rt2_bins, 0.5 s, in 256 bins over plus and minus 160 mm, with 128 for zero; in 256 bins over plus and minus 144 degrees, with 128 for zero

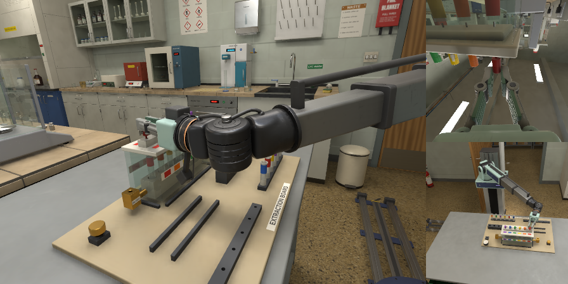R 814 518 1072, 97 -25 0, 25 97 0, 12. Base. Camera 457 888 1193, 44 -84 -32, -89 -45 -3

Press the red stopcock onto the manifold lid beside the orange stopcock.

0 128 128 116 128 128 128 255 128 128 128
